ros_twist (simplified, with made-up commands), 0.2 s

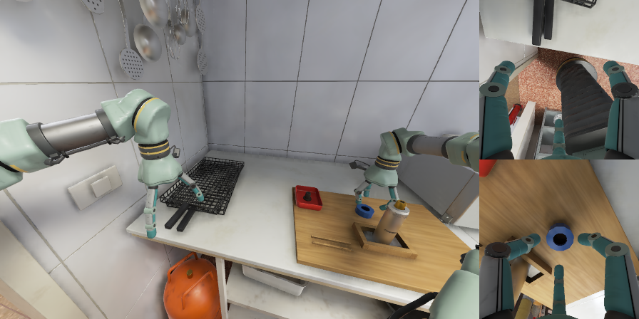R 328 -700 88, 0 0 -100, -34 -94 0, 68, tips 0 -42 146, 36 21 147, -36 21 146. L 482 -15 203, 0 0 -100, 0 -100 0, 142, tips 0 82 147, 71 -41 147, -71 -41 147. Base. Camera 108 -43 499, 81 -39 -44, -43 -90 0

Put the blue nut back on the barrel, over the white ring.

right_twist: {linear: {x: 0.000, y: -0.003, z: -0.111}, angular: {x: -0.04, y: 0.02, z: 0.04}}
right_gripper: {position: 0.068}
right_thumb: {thumb_x: 0.000, thumb_y: 0.000, thumb_z: 0.000}
right_index: {index_x: 0.000, index_y: 0.000, index_z: 0.000}
right_middle: {middle_x: 0.000, middle_y: 0.000, middle_z: 0.000}
left_twist: {linear: {x: 0.000, y: 0.000, z: 0.000}, angular: {x: 0.00, y: 0.00, z: 0.00}}
left_gripper: {position: 0.142}
left_thumb: {thumb_x: 0.000, thumb_y: 0.000, thumb_z: 0.000}
left_index: {index_x: 0.000, index_y: 0.000, index_z: 0.000}
left_middle: {middle_x: 0.000, middle_y: 0.000, middle_z: 0.000}
cmd_vel: {linear: {x: 0.000, y: 0.000}, angular: {z: 0.00}}
